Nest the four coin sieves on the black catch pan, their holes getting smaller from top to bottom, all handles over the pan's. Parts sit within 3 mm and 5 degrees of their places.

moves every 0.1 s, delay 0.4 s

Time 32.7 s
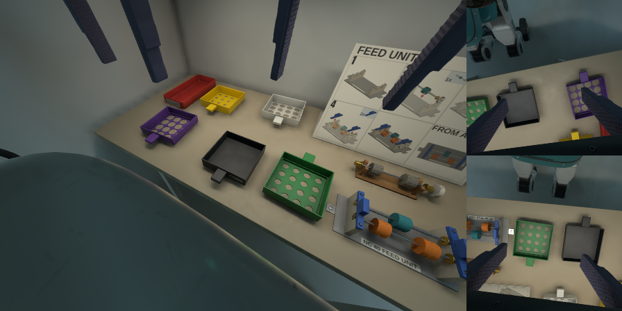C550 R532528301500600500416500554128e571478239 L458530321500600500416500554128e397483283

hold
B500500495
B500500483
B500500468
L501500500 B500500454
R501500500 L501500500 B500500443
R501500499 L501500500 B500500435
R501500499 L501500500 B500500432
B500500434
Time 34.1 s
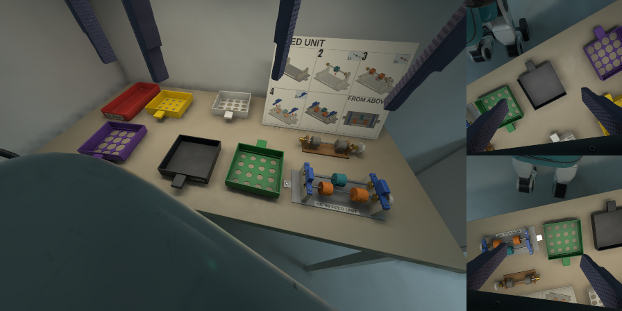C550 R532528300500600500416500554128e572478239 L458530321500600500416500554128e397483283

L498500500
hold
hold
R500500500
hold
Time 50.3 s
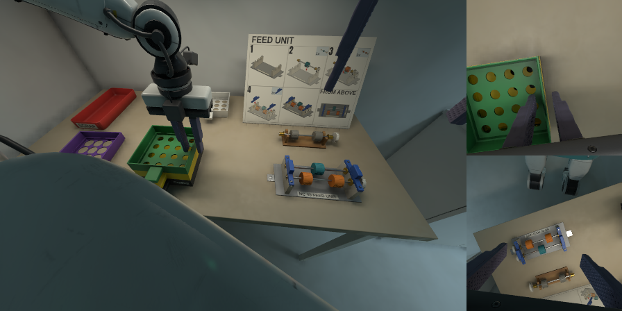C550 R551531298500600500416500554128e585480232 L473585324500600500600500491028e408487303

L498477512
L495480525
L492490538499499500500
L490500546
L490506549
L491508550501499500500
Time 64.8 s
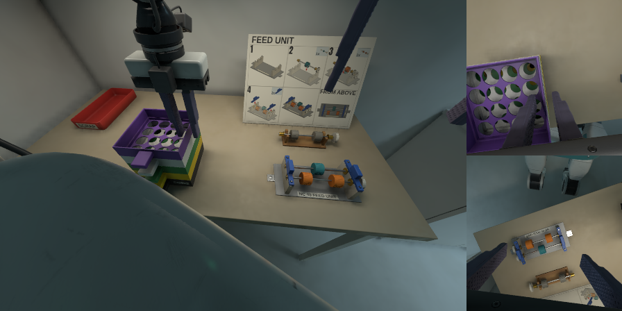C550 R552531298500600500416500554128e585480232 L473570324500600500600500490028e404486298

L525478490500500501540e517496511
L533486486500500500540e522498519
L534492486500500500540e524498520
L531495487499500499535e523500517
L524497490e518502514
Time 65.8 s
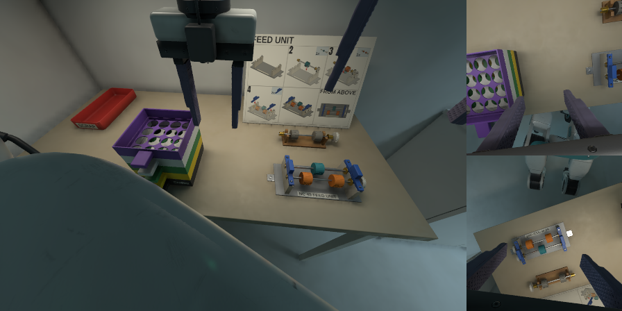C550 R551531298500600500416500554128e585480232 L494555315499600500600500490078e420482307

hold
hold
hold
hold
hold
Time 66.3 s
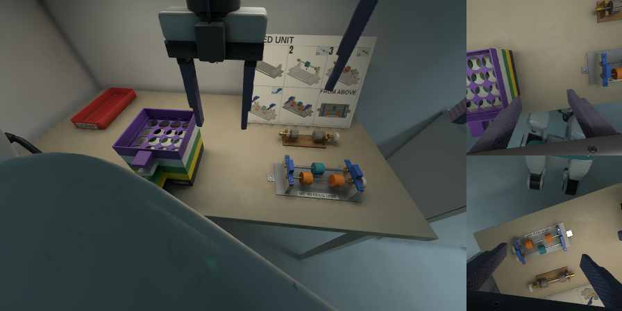C550 R551531298500600500416500554128e585480232 L495555315500600500600500490080e420483307

hold
hold
hold
hold
hold
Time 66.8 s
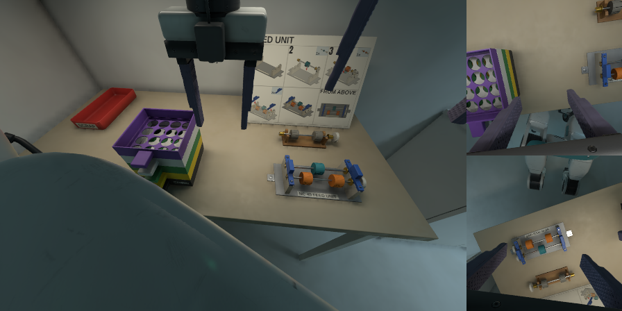C550 R551531298500600500416500554128e585480232 L495555315500600500600500490080e420483307

done
